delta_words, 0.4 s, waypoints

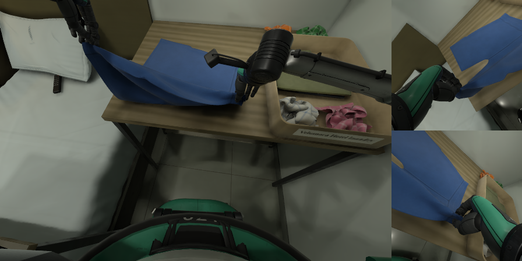R 130 368 326, -2 100 -8, 19 9 98, 2, tips 15 42 122, 17 60 125, 4 59 125, -12 54 122, -28 56 109. L -274 228 393, -4 98 -17, -24 -17 -95, 0, tips 16 -53 119, 21 -57 126, 4 -50 123, -12 -48 122, -28 -50 109. Base. Head 2 52. Camera 1253, -1 87 49, 100 1 0

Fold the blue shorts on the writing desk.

R up 2 cw 2 close 1t505528484i502480492m500491496r500500500l500501500 L right 8 up 20 away 30 tipaway 2 open 1t504479487i499523490m501506497r500499500l500499500 B500500500
